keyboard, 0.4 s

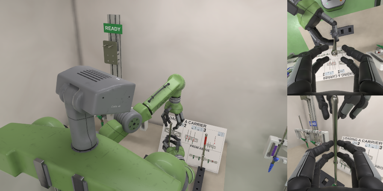R 161 735 891, -15 0 99, 99 -1 15, 5, tips 18 -10 147, 18 12 147, -18 11 146, -18 -10 146. L 169 647 909, 0 100 0, -80 0 61, 33, tips 19 24 146, 18 -24 146, -18 -24 146, -18 24 146. Base. Camera 1056, 1 46 89, 100 -2 0

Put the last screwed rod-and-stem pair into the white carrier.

R> x5 L> d6 r1 s9 e39 z2
